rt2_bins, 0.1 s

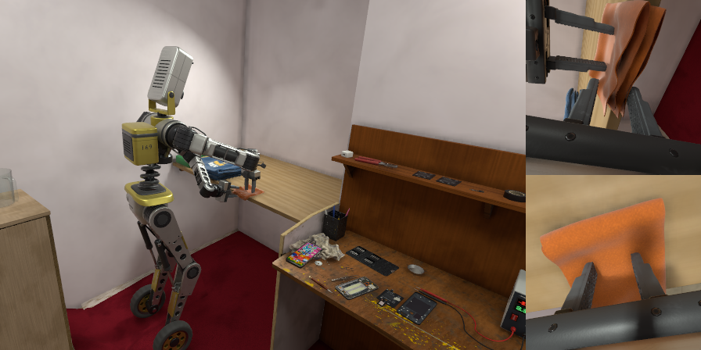R 494 -112 841, 0 0 -100, 11 -99 0, 44. L 414 -88 835, 96 11 -26, -26 -2 -96, 37. Base. Camera -532 -1419 1492, 62 72 -32, 77 -63 6

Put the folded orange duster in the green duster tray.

0 128 128 128 128 128 128 152 127 128 129 128 128 128 175 128 128 128
